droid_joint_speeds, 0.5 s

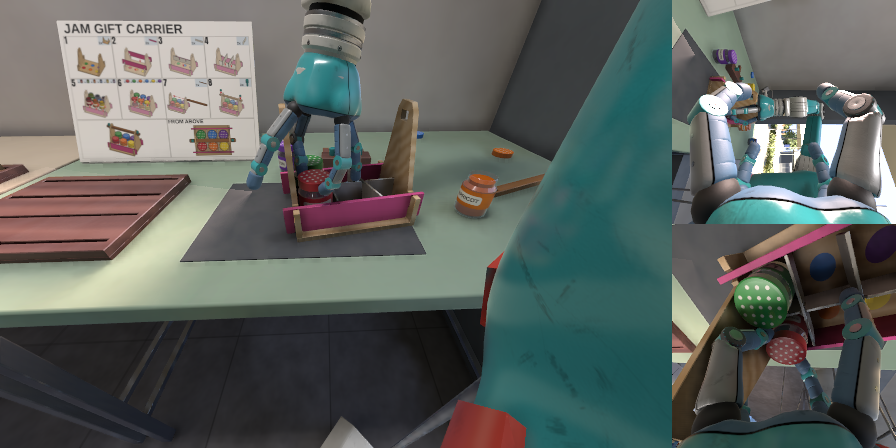R joints 97 81 -108 137 -92 49 83, 332 -245 55, 5 23 -97, -98 20 0, 36, tips 0 -23 123, 76 0 121, 0 26 122, -75 0 122. L joints 30 24 -27 124 77 -44 -160, 389 -19 215, 18 -98 -1, 70 12 70, 91, tips 0 53 123, 52 0 123, 0 -52 123, -53 0 123. Torso joints 396. Base. Head -49 38. Camera 134 -65 184, 52 -60 -61, -75 -66 0

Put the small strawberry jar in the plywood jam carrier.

[0.00, 0.00, 0.00, 0.00, 0.01, 0.00, 0.00, 0.67, 0.000, -0.036, 0.015, 0.000, 0.000, 0.000, 0.000, 0.047, 0.020, 0.000, 0.000, 0.000, 0.00, 0.00, 0.00, 0.00, 0.00, 0.00, 0.00, 0.28, 0.000, 0.000, 0.000, 0.000, 0.000, 0.000, 0.000, 0.000, 0.000, 0.000, 0.000, 0.000, 0.000, 0.000, 0.000, 0.000, 0.00, 0.00]
